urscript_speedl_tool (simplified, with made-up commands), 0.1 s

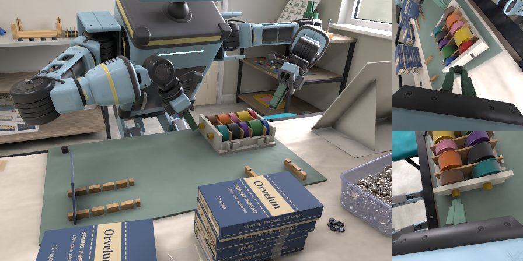R 1 406 872, 47 87 17, 35 0 -94, 0. L 255 354 934, -50 71 -50, 31 69 66, 17. Base. Camera 454, 1 44 90, 100 -2 0

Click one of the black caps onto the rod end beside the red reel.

right: speedl(in_tool([0.000, 0.000, 0.000, 0.00, 0.00, 0.00]), a=5)
right: rq_move(255)
left: speedl(in_tool([0.061, 0.073, -0.038, 0.09, 0.11, -0.73]), a=5)
left: rq_move(255)
set_base([0.000, 0.000, 0.00])
